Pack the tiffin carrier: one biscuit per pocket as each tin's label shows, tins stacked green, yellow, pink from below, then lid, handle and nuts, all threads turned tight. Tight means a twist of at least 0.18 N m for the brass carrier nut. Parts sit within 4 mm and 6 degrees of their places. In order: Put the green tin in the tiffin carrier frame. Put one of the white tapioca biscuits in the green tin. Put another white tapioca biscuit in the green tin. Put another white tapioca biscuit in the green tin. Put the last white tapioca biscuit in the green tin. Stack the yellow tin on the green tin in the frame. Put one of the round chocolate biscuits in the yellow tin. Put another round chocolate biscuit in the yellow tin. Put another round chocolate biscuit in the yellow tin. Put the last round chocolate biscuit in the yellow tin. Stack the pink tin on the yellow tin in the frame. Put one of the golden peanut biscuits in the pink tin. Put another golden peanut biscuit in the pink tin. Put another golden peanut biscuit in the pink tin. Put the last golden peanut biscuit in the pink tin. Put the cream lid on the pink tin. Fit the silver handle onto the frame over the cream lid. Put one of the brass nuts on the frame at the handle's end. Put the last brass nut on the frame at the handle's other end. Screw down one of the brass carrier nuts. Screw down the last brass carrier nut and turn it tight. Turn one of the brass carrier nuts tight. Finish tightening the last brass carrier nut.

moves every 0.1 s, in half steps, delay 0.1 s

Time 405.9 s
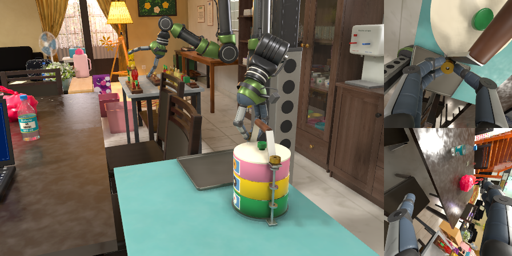C519 R432552671420559494441420495126t500425646i512574647m488574647e544543681 L539579468500600500416500446013t500517643i512487646m488487645e563542560

hold
hold
L502498498500538500500
L502498498500570502500
L502498498498570502500
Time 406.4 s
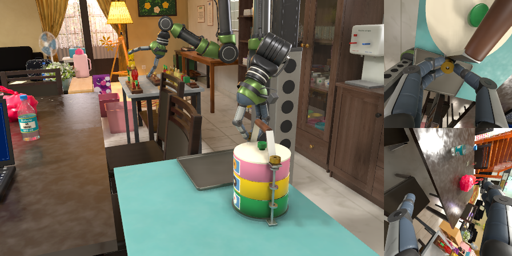C519 R432552671420559494441420495126t500425646i512574647m488574647e544543681 L539579468500600501411501455013t500517643i512486646m488488645e563542558

L502498498498548502500
L502498498500524502500
hold
hold
hold
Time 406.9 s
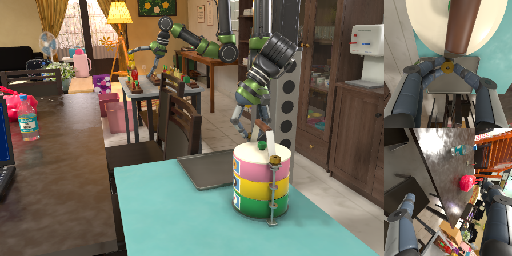C519 R432552671420559494441420495126t500425646i512574647m488574647e544543681 L540579468500600500402500480013t500517643i512487646m488488646e563542555

Lt500480491i500520491m500516492
L502496498500494500500t500493498i500507498m500506498
L502496498500462500500t500501500i500499500m500499500
L502498498500424500500t500502500i500498500m500498500
L502498498498392500500t500503500i500497500m500497500
